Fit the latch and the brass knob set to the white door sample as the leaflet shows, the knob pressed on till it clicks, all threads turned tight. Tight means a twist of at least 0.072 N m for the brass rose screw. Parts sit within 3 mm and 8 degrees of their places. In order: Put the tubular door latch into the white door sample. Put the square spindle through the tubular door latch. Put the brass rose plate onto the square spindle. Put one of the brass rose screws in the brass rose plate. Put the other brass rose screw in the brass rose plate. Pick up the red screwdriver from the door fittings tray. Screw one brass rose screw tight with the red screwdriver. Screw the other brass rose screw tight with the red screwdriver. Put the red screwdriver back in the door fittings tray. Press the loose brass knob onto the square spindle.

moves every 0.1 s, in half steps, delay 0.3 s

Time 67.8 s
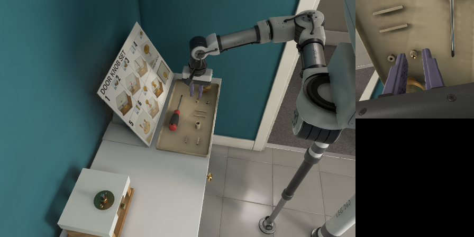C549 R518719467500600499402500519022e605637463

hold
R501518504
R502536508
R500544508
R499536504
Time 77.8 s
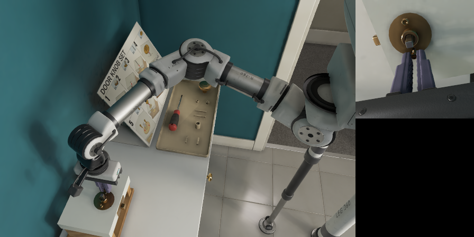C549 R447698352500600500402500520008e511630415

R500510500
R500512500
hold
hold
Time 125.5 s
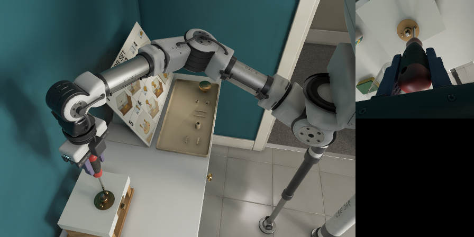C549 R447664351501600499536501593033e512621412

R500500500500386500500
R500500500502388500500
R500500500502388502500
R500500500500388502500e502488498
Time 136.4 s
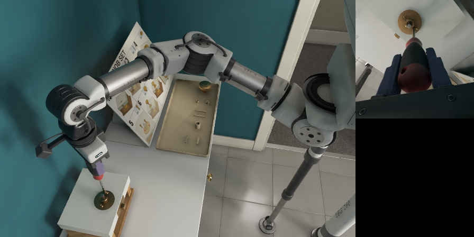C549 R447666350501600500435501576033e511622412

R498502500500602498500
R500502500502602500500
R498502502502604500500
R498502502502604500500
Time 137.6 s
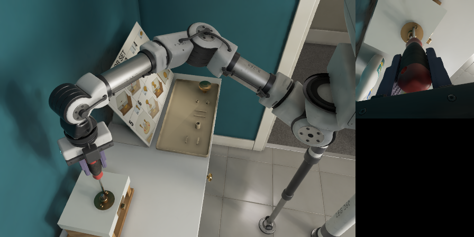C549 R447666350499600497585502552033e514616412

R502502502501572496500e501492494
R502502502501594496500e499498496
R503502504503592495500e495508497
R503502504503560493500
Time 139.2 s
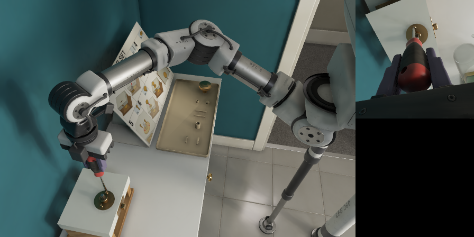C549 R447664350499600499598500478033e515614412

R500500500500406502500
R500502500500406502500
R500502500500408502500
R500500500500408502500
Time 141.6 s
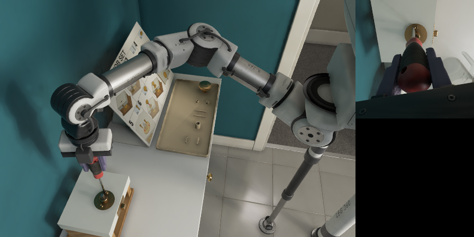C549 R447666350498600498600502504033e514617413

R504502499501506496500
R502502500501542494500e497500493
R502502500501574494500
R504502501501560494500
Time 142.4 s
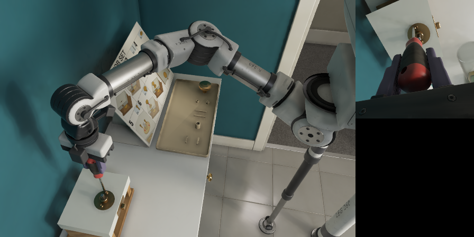C549 R447666350497600499594503466033e514615412

R504486499501484494500
R504486499501454496500
R506492499502426498500
R502498500500410500500
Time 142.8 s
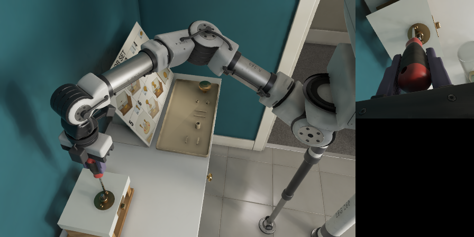C549 R447665350497600499595502468033e514615412

R500500500500408500500
R498500500500408500500
R500500500500406502500
R500502500500406502500
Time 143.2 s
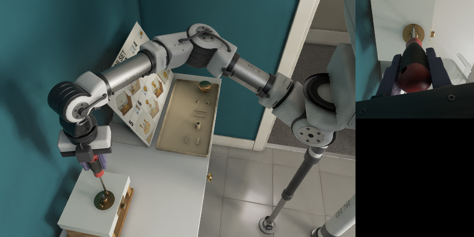C549 R447664350500600499598500519033e513617412

R500500500500408502500
R500500500500408500500
R500502500500414500500
R500508500500444500500
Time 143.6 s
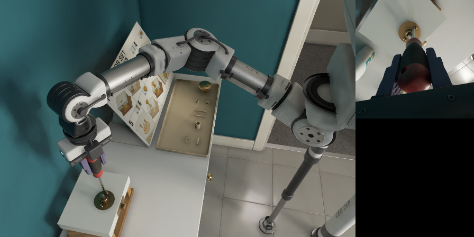C549 R447664350501600499560501580033e512621412

R500512500500482500500
R500512500500526500500
R500512500500558500500
R500502502500574498500e502496502
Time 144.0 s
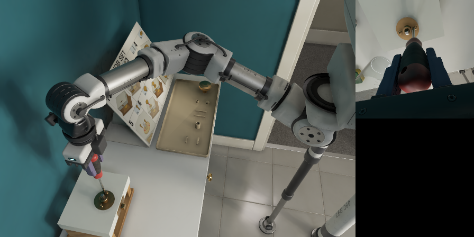C549 R447665350501600499523501597033e511623412

R500502502500578498500
R500502502502578498500
R500502500502572498500
R500502502502548498500
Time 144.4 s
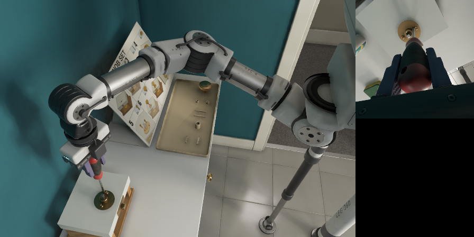C549 R447666350500600498559502581033e512622413

hold
hold
hold
R502492500
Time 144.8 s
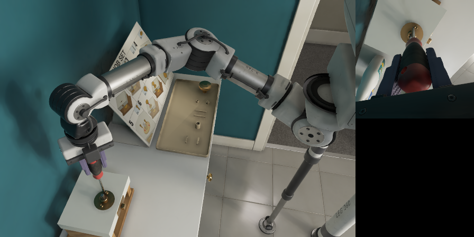C549 R447666350499600497587502550033e513621413

R502480500
R502472500
R502472500
R500482500
hold
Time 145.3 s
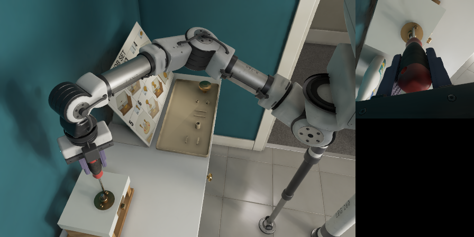C549 R447664350500600498587501550033e513620413

hold
hold
R498500502499500496500
R498500502499492494500
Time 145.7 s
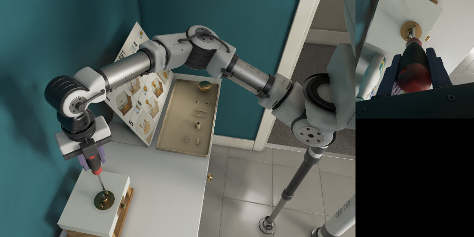C549 R447661350500600498587501550033e513618411

R498502500499458496500
R500502500500418500500
R500500500500396500500
R500500502500390500500
R500500502500390502500
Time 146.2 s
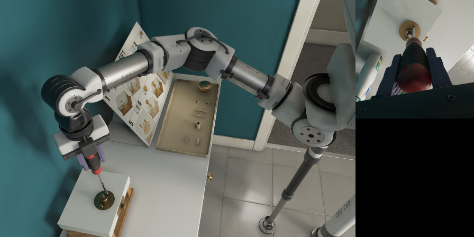C549 R447661351503600498580499559033e512619411

R500500502500392502500
R500500500500392502500
R498500500500390500500
R498502500502390500500e500502498
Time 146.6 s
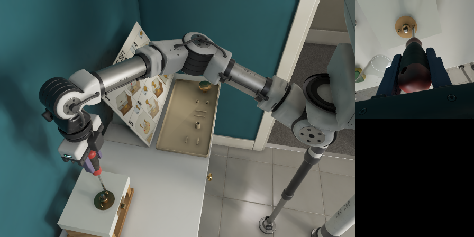C549 R447661351504600500518499598033e511622410

R500500500502390502500e502492500
R500500500500390502500
R500500502500390500500
R498502500500390500500
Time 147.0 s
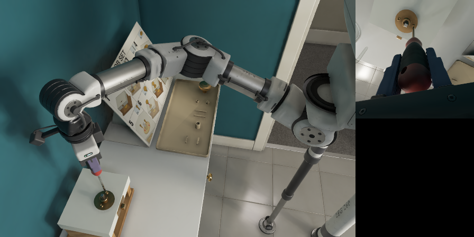C549 R447661351503600503444499583033e510623409

R498500500500392500500
R500500500500392500500
R500500500500390500500e501504506
R500500500500390502500e505488507
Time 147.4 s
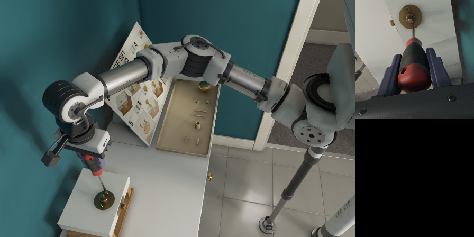C549 R447662351499600504401499510033e510624410

R500500498500390502500
R500500498500390500500
R500502498500398500500
R500500500500434500500
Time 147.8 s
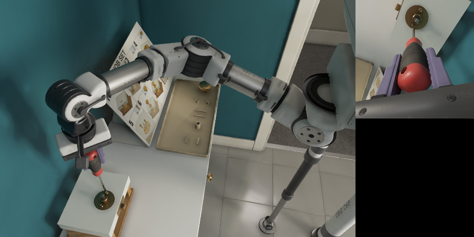C549 R446662351497600502416499446033e511624411

hold
R500498500502496500500
hold
hold
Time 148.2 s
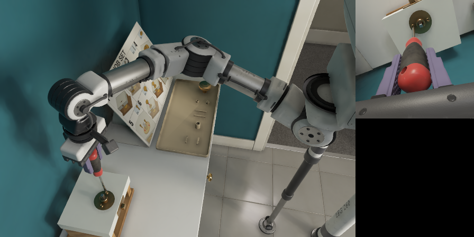C549 R446662351497600500467498406033e511626413

R500504502498498502500
R501506504
R501508504
R500508502
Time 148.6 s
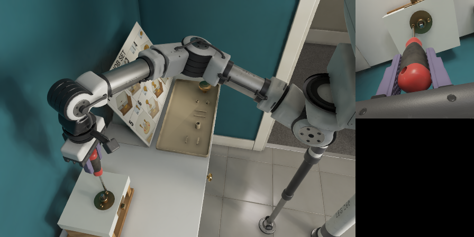C549 R446662351497600500469499405033e511626413

R500510500
R500508500
R500508500
R500506500500506500500
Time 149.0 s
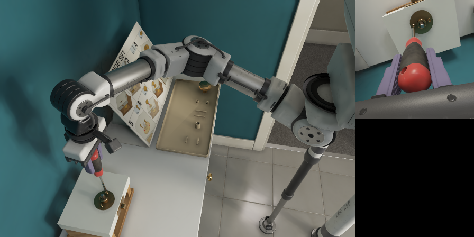C549 R447663351496600500470498405033e511627414

R500504500500540500500
R500504500500574500500
R500504500500594498500
R500502502500598498500
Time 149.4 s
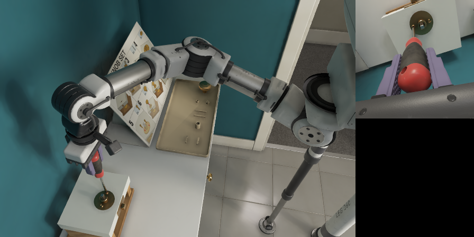C549 R447665351496600499468498405033e511628414

R500502502500598498500
R500504500500598500500
R500504500500598500500
R500504500500600500500
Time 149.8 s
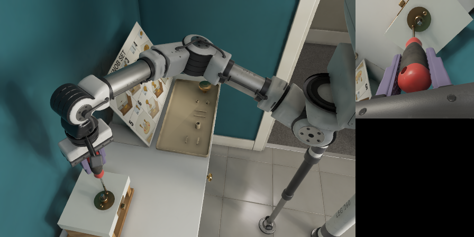C549 R447665351497600502421498439033e511625413

R500502500500600500500
R500502500500592500500
R500502500500560500500
hold
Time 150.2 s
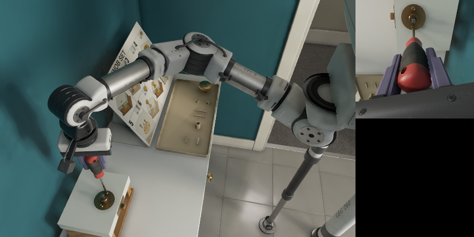C549 R447665351499600503400499504033e511623412

hold
hold
R500502500500542500500
R500504500500586500500
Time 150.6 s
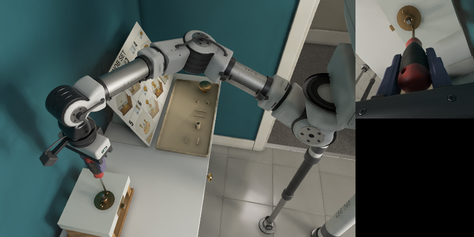C549 R447665351501600503412499547033e511621411

R500504500500608500500
R500504498500608500500
R500504500500608500500
R498504500500610500500
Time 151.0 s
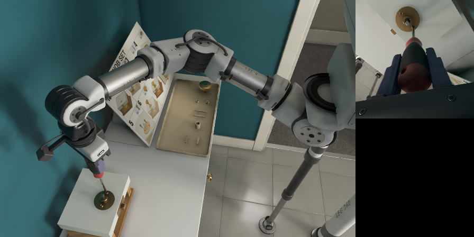C549 R447665351502600503428499570033e512620411

R498504500500610500500
R498504498500610500500
R498504498500608500500
R498504500500610500500e504502509
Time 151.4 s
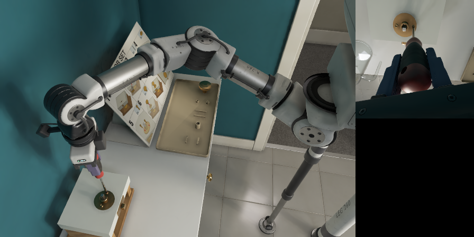C549 R447665351504600501497499600033e513617410

R498504500500610500500
R498504500500610500500e500512512
R498504500500608500500
R498504500500608500500e505496507
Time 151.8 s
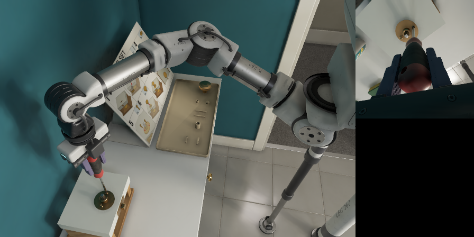C549 R447665351503600498574499567033e514615411

R498504500500610500500
R498504500500602500500
R498504500500566500500
R498504502500528500500
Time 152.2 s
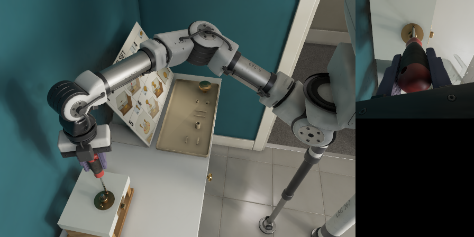C549 R447665351501600496600499506033e514615412

hold
hold
R500494500502492500500
R500488500502480500500
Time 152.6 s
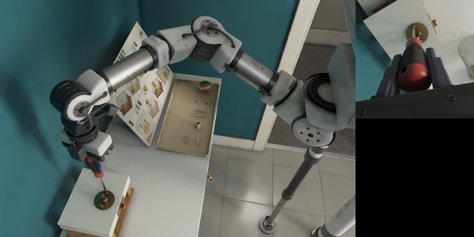C549 R447665351499600496591499458033e516612412

R500488500502446502500
R500492500500412502500
R500498500500392502500
R500500500500388500500
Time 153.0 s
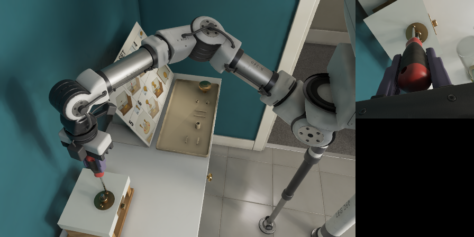C549 R447664351500600496593499463033e516612412

R502500500502388502500
R502500500502388502500
R500500502502388502500
R500500502500388500500
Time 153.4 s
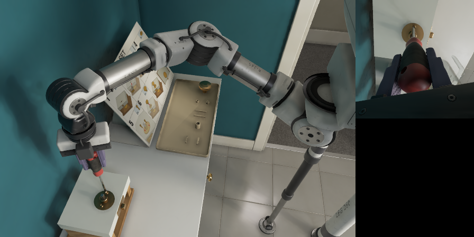C549 R447664351502600496595499530033e514616412

R500502502500386500500
R500500502500386502500
R500500500502388502500
R500500500502388502500
